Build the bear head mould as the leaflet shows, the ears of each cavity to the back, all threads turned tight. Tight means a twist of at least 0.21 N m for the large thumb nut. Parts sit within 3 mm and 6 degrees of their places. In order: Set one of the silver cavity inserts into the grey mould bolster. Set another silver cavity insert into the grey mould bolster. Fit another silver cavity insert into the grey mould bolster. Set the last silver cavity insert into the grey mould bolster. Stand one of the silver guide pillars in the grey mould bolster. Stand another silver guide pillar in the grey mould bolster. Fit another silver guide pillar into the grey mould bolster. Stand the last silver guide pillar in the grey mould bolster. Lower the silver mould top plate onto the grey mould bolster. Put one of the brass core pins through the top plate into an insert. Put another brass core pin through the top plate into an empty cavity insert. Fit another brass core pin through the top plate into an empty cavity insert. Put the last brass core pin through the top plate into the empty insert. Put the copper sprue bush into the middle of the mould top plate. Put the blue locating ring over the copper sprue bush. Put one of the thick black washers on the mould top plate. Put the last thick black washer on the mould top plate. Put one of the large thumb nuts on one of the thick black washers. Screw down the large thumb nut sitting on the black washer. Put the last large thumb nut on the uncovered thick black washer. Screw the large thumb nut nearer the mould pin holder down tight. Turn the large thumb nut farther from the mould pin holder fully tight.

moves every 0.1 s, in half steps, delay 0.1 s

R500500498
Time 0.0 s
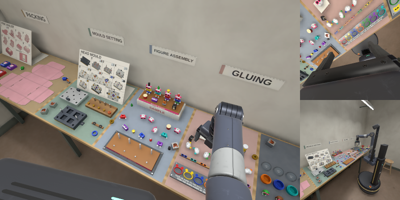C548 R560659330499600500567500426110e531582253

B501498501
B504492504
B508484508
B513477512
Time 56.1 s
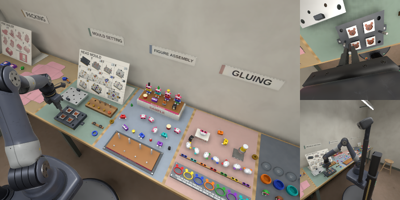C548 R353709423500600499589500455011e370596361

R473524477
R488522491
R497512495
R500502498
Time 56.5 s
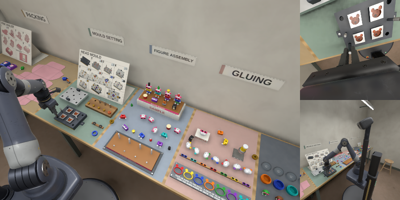C548 R348714419499600499589500455011e366597361

hold
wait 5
R500502498
R500506498
R500508498
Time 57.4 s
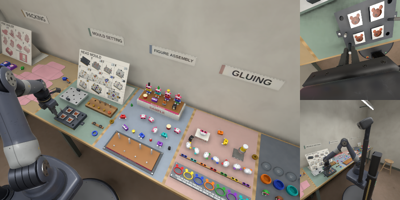C548 R348715419499600499589500455011e366597361

R500510498
R500514498
R500514498
R502514499
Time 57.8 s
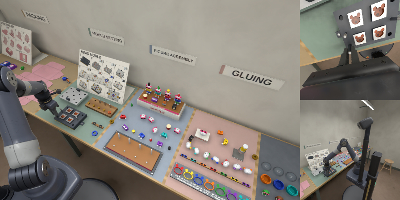C548 R347718419499600499589500455011e366598363

R502514499
R500508498
hold
R500502498
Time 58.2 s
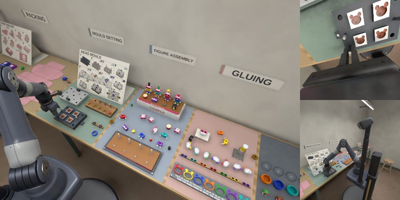C548 R348720419499600499589500455011e365600364

hold
R500498498
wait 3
R502498499500500500510
hold
hold
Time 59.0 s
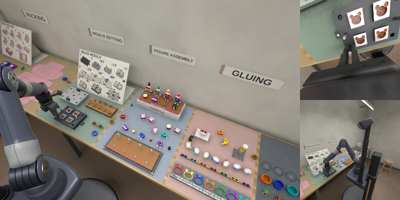C548 R348720418499600499589500455017e365600364

hold
hold
R500492498
R500480498
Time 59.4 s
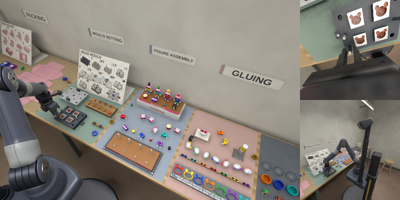C548 R348720419500600499589500455021e365600364

R506460501
R513444505
R535454517
R559476528
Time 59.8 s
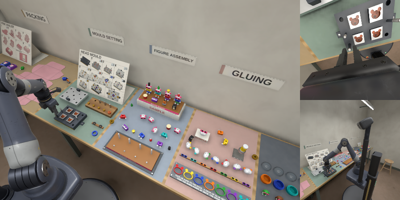C548 R349712419499600499589500455021e367596360

R583490542
R602496549500500500509
R610500555
R614500556
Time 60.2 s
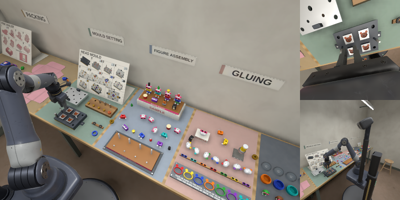C548 R366709428499600499589501455021e375597363

R612500555
R614500556
R608500554
R603500551
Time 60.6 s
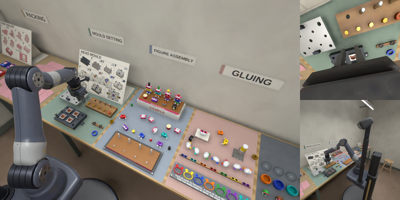C548 R390709441499600499589501455030e387603371

R585508541503502497500
R563518529
R537524517500500498500
R517526506
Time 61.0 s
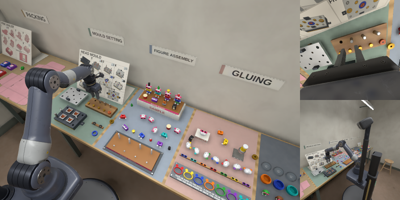C548 R409711450500600500589500454030e395611378

R504516499
R500504498
hold
hold
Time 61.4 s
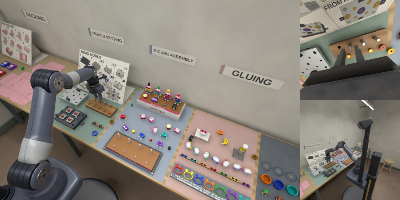C548 R412715451500600500589500454030e397614380

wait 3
R500510498
R501522496
R501528496
R501526496
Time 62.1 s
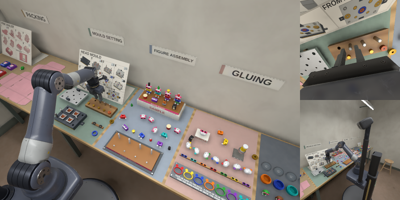C548 R412718451500600500589500454030e397615381

R500518498
R500510498
hold
hold
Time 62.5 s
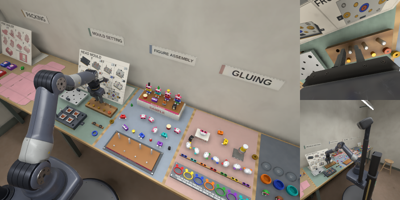C548 R412722451500600500589500454030e397617382

R500498498500500500470
hold
hold
hold
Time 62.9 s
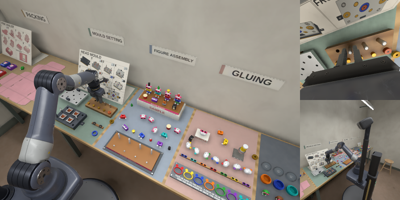C548 R412722451500600499589500454017e397617382

hold
hold
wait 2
R500486498
R500472498
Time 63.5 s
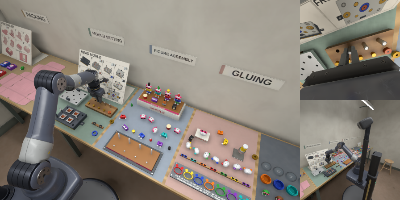C548 R412722451500600499589500454011e397617382

R497448497
R489434495
R467446490
R444472485
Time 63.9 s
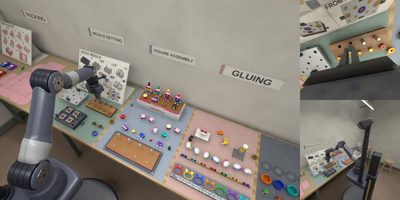C548 R410713451500600500589500454011e396612379

R417488478
R396494471
R384496469501500502500
R382498470
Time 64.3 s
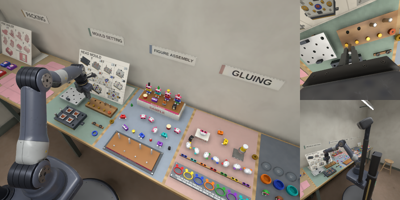C548 R393709447501600499589499454011e387607375

R384498470
R390500472
R413508475
R437518481
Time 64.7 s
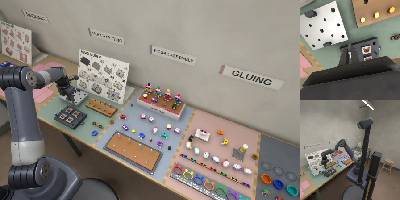C548 R367709441500600500589500454011e375603371

R463524489
R485524494
R497514497
hold
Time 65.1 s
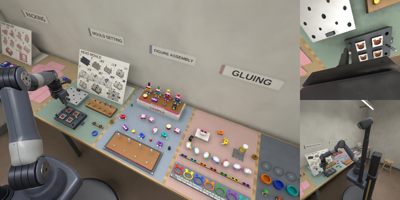C548 R358714438500600500589500454011e371605372

hold
hold
R500498498
hold
hold
hold
hold
hold
hold
R502498499
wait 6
R501500496
R501504496
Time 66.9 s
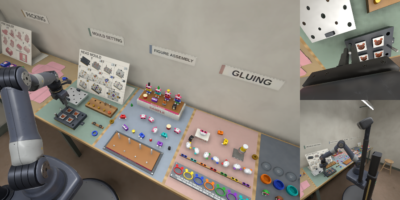C548 R358715438500600500589500454011e371605372

R501506496
R500510498
R500512498
R500514498
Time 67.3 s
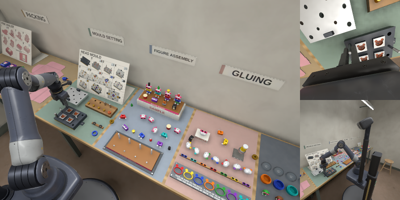C548 R358717438500600500589500454011e370606373

R501516496
R500514498
R500508498
hold
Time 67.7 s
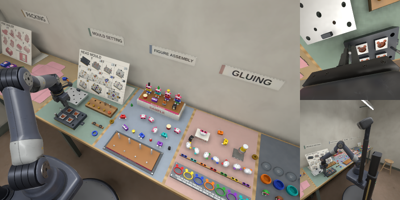C548 R358720438500600500589500454011e370607374

hold
R500498498
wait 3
R500498498500500500510
hold
hold
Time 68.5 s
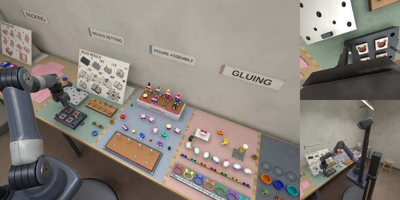C548 R358720438500600500589500454020e370607374

hold
R502496499
R502488499
R504472499
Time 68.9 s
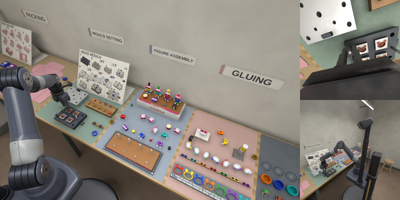C548 R358720438500600500589500454021e370607374

R509452498
R520446501
R542460504
R567480505
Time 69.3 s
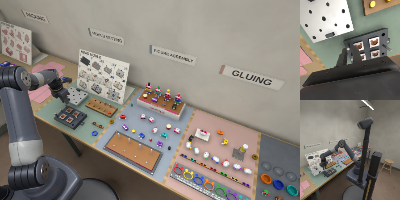C548 R361710439500600500589500454021e372603371

R590492509
R606498513500500500509
R614500513
R618500514
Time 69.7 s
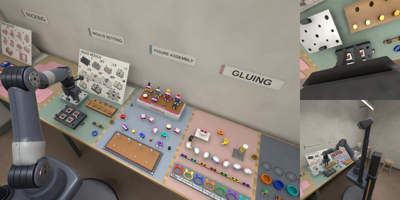C548 R381709441499600500589501454028e381603371

R619498512
R615498511
R608498511
R594504510
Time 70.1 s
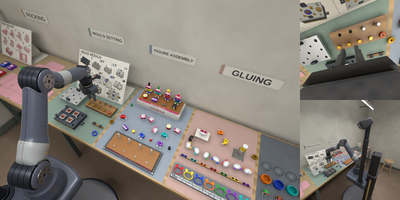C548 R407709444499600500589501454030e393606373

R572516507
R549524503
R524526502
R508520500
